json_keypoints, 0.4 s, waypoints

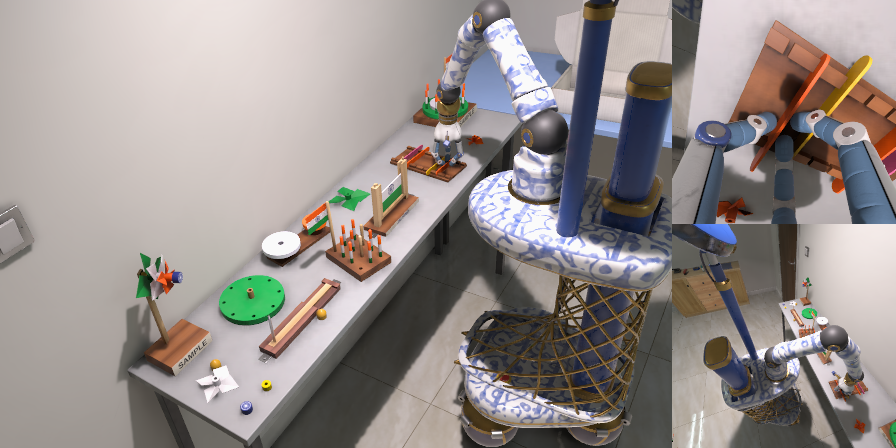R 430 -226 30, 1 0 -100, 99 -13 1, 16, tips 0 -17 147, 14 8 147, -14 8 146. Base. Camera -322 1402 1106, 49 -64 -59, -83 -54 -11
{"arm": {"points": [428.3, -225.5, 150.1, 412.0, -223.4, 29.8, 448.1, -228.2, 30.3], "thumb": [0.0, -16.5, 146.5], "index": [13.8, 8.0, 146.6], "middle": [-13.8, 8.3, 146.4]}, "base": [0.0, 0.0, 0.000]}

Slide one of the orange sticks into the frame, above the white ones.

{"arm": {"points": [428.3, -225.3, 146.0, 415.8, -223.9, 25.8, 444.3, -227.6, 26.3], "thumb": [0.0, -11.5, 146.5], "index": [9.8, 6.0, 146.6], "middle": [-9.8, 5.3, 146.4]}, "base": [0.0, 0.1, 0.000]}
